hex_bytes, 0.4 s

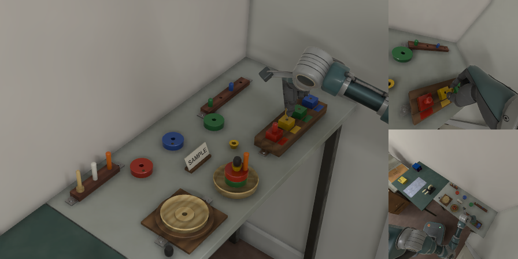R 255 993 1308, 1 100 1, -8 -1 100, 2, tips 16 35 124, 16 59 126, 6 43 68, -10 41 61, -22 40 55. Base. Camera 1077, 1 63 78, 100 -2 0

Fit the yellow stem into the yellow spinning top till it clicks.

8027FD88C800800800FF4800800800800800800800800800800800800800800800800800800
